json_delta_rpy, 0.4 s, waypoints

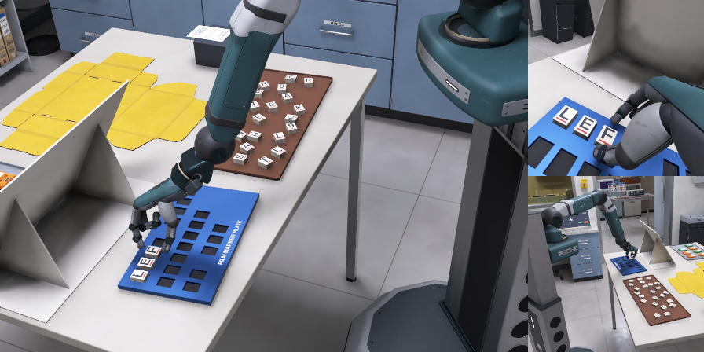R 711 34 35, 19 36 -91, 88 -48 0, 23, tips 16 19 124, 15 71 125, 7 45 62. Base. Camera 689 1049 937, -16 -78 -61, -97 23 -5

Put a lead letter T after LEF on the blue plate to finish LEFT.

{"arm": {"position": {"x": -109.2, "y": -113.7, "z": 13.1}, "rotation": {"roll": -0.8, "pitch": 0.2, "yaw": -11.1}, "grip": 0.22, "thumb": {"thumb_x": -1.0, "thumb_y": 2.0, "thumb_z": 0.0}, "index": {"index_x": 0.0, "index_y": 1.7, "index_z": 0.0}, "middle": {"middle_x": -1.0, "middle_y": -1.5, "middle_z": 11.0}}}
